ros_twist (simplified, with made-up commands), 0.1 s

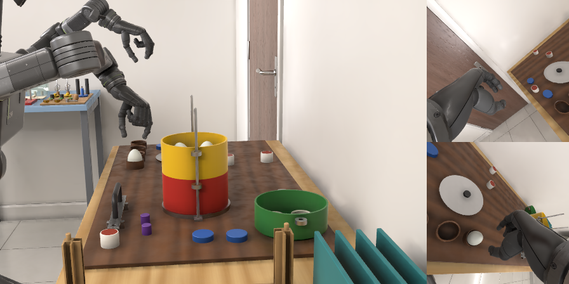R 456 -97 114, -10 -23 -97, 96 -27 -3, 28, tips 15 17 124, 14 76 126, 7 43 74, -10 40 66, -22 39 59. L 467 264 300, 26 -5 -97, -95 16 -26, 25, tips 15 -27 125, 23 -66 125, 7 -67 125, -10 -40 66, -22 -39 59. Base. Camera 556 -1627 456, 8 97 -24, 100 -8 -2

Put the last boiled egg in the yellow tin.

right_twist: {linear: {x: -0.011, y: 0.038, z: -0.046}, angular: {x: -0.02, y: 0.00, z: 0.06}}
right_gripper: {position: 0.028}
right_thumb: {thumb_x: 0.000, thumb_y: 0.000, thumb_z: 0.000}
right_index: {index_x: 0.000, index_y: 0.000, index_z: 0.000}
right_middle: {middle_x: 0.000, middle_y: 0.000, middle_z: 0.000}
right_ring: {ring_x: 0.000, ring_y: 0.000, ring_z: 0.000}
right_little: {little_x: 0.000, little_y: 0.000, little_z: 0.000}
left_twist: {linear: {x: 0.000, y: 0.000, z: 0.000}, angular: {x: 0.00, y: 0.00, z: 0.00}}
left_gripper: {position: 0.025}
left_thumb: {thumb_x: 0.000, thumb_y: 0.000, thumb_z: 0.000}
left_index: {index_x: 0.000, index_y: 0.000, index_z: 0.000}
left_middle: {middle_x: 0.000, middle_y: 0.000, middle_z: 0.000}
left_ring: {ring_x: 0.000, ring_y: 0.000, ring_z: 0.000}
left_little: {little_x: 0.000, little_y: 0.000, little_z: 0.000}
cmd_vel: {linear: {x: 0.000, y: 0.000}, angular: {z: 0.00}}
